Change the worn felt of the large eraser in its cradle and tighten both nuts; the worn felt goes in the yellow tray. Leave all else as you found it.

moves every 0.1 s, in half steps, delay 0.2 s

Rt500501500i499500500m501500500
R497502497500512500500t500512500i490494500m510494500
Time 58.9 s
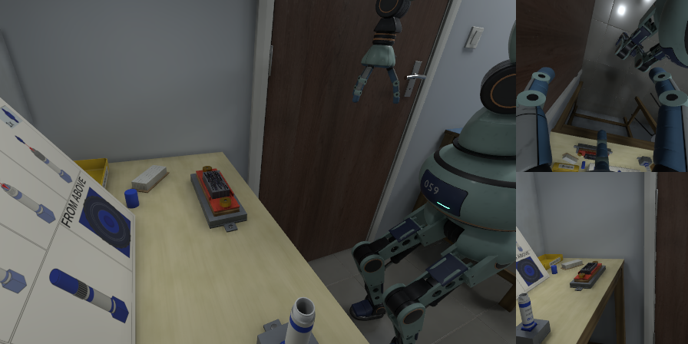C527 R592528453500600501519501402142t500418647i571541647m429541647e644417403

R494506494498530499500
R490510486498554499500t500510499i491495499m509495499
R484514480500580500500t500507499i491495499m509495499
R481516476500594500500t500506500i490495500m510495500
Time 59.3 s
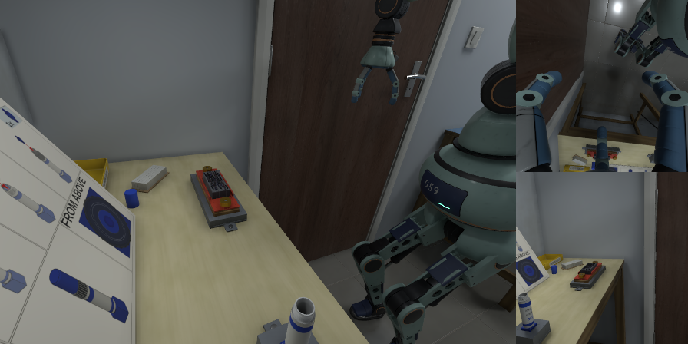C527 R591529452500600500503500400125t500429647i561535647m439535647e643417403

R479518476500598500500t500505500i490494500m510494500
R479518476500600500500t500506500i489494500m511494500
R479518474500602500500t500507500i490494500m510494500
R481518475498600499500t500508500i490494500m510494500
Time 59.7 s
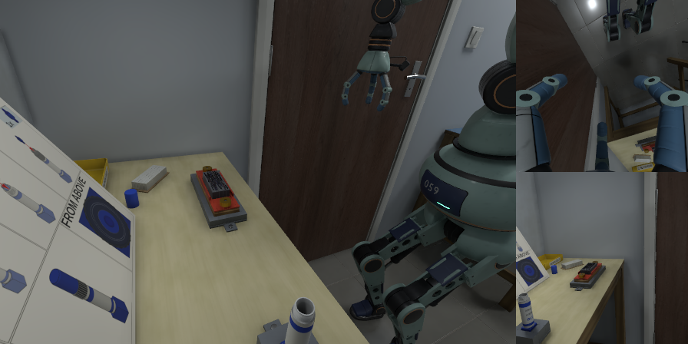C527 R586532446500600501437501422103t500437647i550529647m450529647e642417405

R481518476498600499500t500509500i490494500m510494500
R479516476500600500500t500509500i490494500m510494500
R479518476500600500500t500509500i490494500m510494500
R479518476500602500500t500511500i490494500m510494500
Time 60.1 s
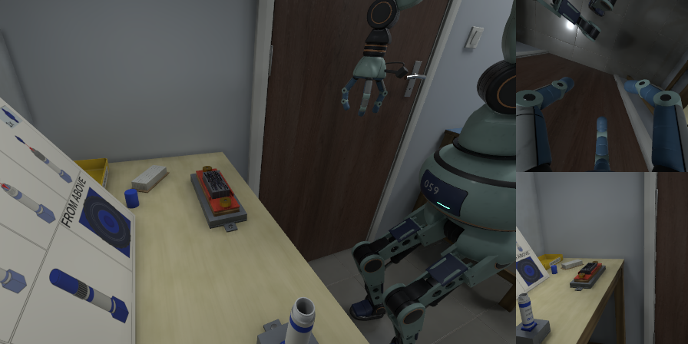C527 R582536441501600500401501486077t500447646i538522647m462522647e638418406

R481516476500600500500t500512500i489494500m511494500
R481516475500600500500t500512500i489494500m511494500
R479518474500600500500t500512500i495497500m505497500
R479518476500600500500t500512500i495497500m505497500
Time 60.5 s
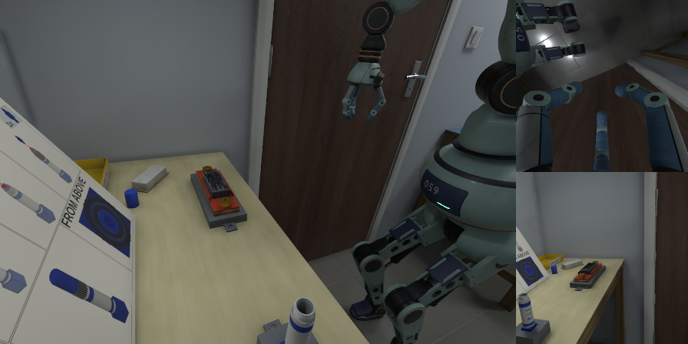C527 R578540436501600500413501550053t500459647i527516647m473516647e635418407

R479518476500602500500t500509500i499499500m501499500
R481518476499600502500t500509497i485491494m515491494
R481518476499598502500t500504500i499499500m501499500
R481518475500600500500t500510496i487493494m513493494
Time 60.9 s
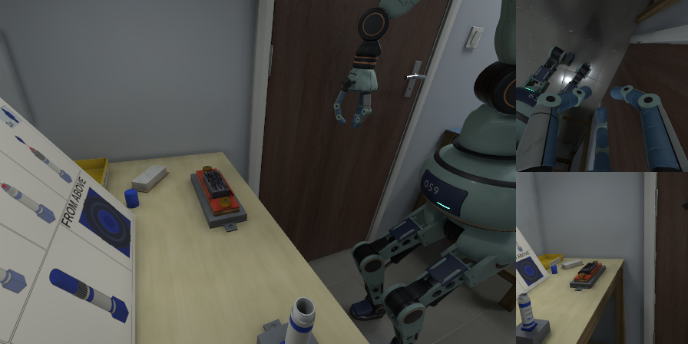C527 R573544431501600500472500596033t500474647i520512647m480512647e630420408

R479516474500600500500t500519491i480489486m520489486
R481516476500600500500t500498501i506503502m494503502
R481518476500598500500t500491505
R482516479500584500500
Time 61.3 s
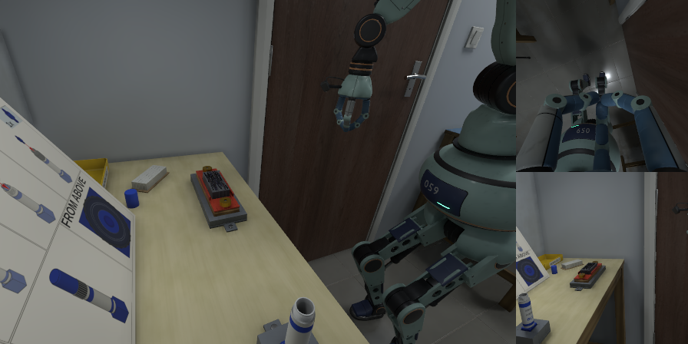C527 R568548425500600500553500585000t500490640i506502639m494502639e625421408

R487510483500564500500
R494504492500538500500i502502501
R499502497
hold
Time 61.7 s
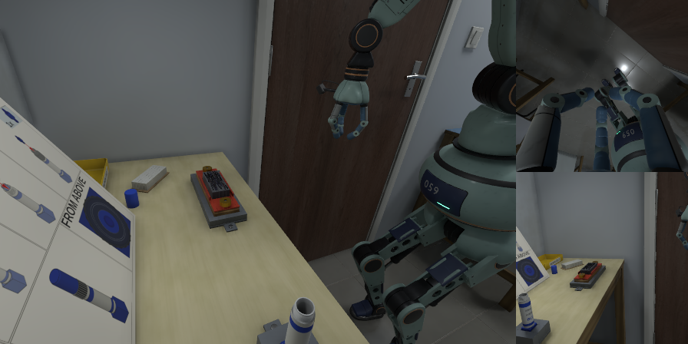C527 R565551421500600500590500543027t500478647i519510646m481510646e621423408

R500500500500500500500
R500500500
hold
B503500500
B510500501
B520500503
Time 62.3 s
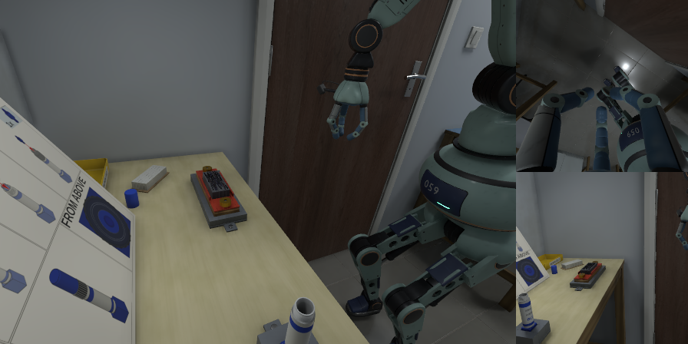C527 R565551421500600500591500541028t500478647i519511647m481510646e621423408

B530500504
B539500505
B546500506
B553500507
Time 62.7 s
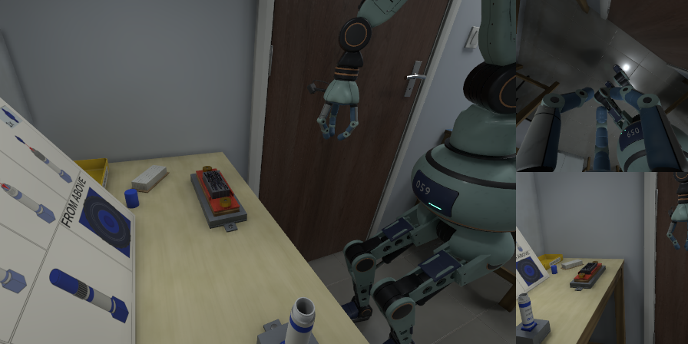C527 R555551418500600500591500541028t500478647i519511647m481510646e613423406

B559500507
B563500508
B567501509
B568501509
